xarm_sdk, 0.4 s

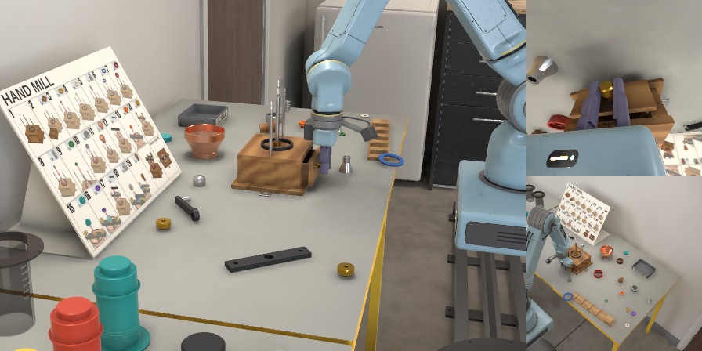R 456 135 800, -1 -1 -100, 0 100 -1, 19. Base. Camera 232 1560 1312, 23 -91 -35, -97 -25 2
arm.set_servo_cartesian([455.7, 134.8, 800.0, -179.5, -0.4, -180.0])
arm.set_gripper_position(222)
base.move(0.0, 0.0, 0.0)

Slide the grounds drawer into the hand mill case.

arm.set_servo_cartesian([469.6, 134.3, 798.4, -179.5, -0.2, -180.0])
arm.set_gripper_position(6)
